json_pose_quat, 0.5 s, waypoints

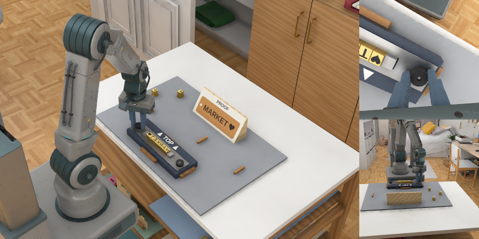R 377 106 54, 0 0 -100, -47 88 0, 24. Camera -438 -921 1218, 53 54 -66, 71 -70 0
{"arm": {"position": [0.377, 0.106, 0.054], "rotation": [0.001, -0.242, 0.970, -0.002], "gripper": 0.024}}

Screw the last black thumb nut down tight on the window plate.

{"arm": {"rotation": [0.002, 0.358, 0.934, 0.004], "gripper": 0.000}}
